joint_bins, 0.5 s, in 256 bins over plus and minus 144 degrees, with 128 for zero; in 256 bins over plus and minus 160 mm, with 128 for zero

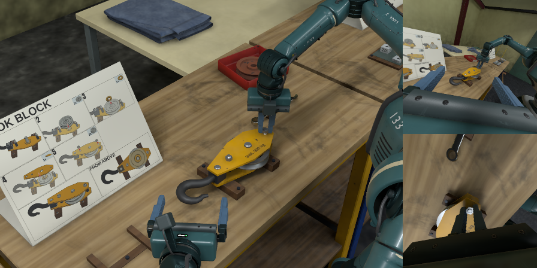R joints 109 39 -120 107 -82 69 131, 442 -171 89, 1 -1 -100, -93 -37 -1, 16. L joints 14 47 18 95 -53 86 -54, 437 320 261, 28 -96 -7, -95 -29 7, 110. Torso joints 414. Base. Camera 140 946 996, 31 -71 -63, -91 -40 0

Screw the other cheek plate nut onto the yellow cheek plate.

128 128 128 127 129 128 139 0 128 128 128 128 128 128 128 255 128 128 128 128
